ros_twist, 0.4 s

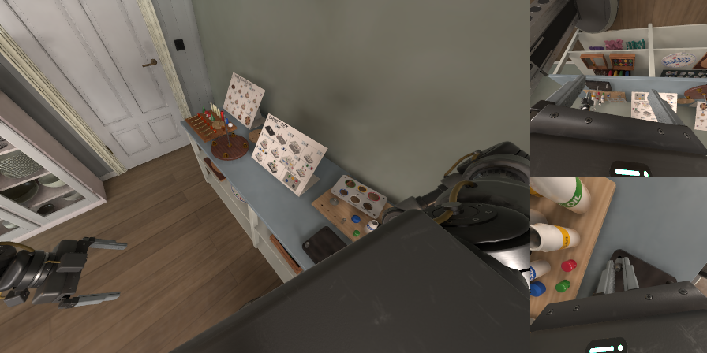R 94 -482 72, -15 -17 -97, -75 66 0, 14. L 389 250 319, -7 -57 -82, 99 -13 0, 110. Base. Camera 119 -35 815, 58 -29 -76, -45 -89 0

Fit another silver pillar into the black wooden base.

right_twist: {linear: {x: -0.004, y: -0.003, z: -0.023}, angular: {x: 0.02, y: -0.01, z: 0.02}}
right_gripper: {position: 0.000}
left_twist: {linear: {x: 0.000, y: 0.000, z: 0.000}, angular: {x: 0.00, y: 0.00, z: 0.00}}
left_gripper: {position: 0.110}
cmd_vel: {linear: {x: 0.000, y: 0.000}, angular: {z: 0.000}}
